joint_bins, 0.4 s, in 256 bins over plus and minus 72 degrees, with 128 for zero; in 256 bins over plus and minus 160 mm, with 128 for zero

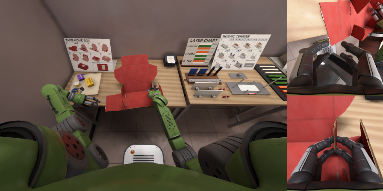R joints -18 -30 51 79 4 -56 119, 578 -71 50, 79 11 -61, 13 -99 0, 0, tips 19 -5 146, 18 8 146, -18 5 145, -18 -6 145. L joints 44 -2 78 15 106 -159 120, 429 354 80, 4 -68 -73, -11 -73 68, 30, tips 18 23 147, 18 -23 146, -18 -23 146, -18 23 147. Torso joints 687. Base. Head 0 57. Camera 101 2 720, 54 0 -84, 0 -100 0

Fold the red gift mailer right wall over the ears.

128 130 134 123 138 110 131 5 128 120 132 128 140 133 128 139 133 128 117 133 117 140 107 134 127 140 72 60 128 128 128 128 128 128 128 128 128 128 128 128 127 128 128 128 128 128
